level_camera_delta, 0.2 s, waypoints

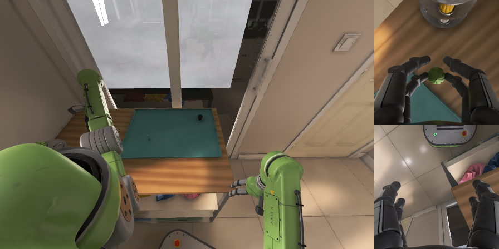R 252 601 173, 0 100 0, -91 0 42, 126, tips 18 -74 147, 18 74 147, -18 74 147, -18 -74 147. L -462 518 463, -26 93 -26, -70 0 71, 22, tips 18 19 147, 18 -19 146, -18 -23 148, -18 22 148. Base. Head 25 46. Camera 661, 0 72 70, 100 0 0

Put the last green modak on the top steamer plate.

R500500500 L460486471499501501501t500500499i500500500m500514495r500485495 B500500500 E499500
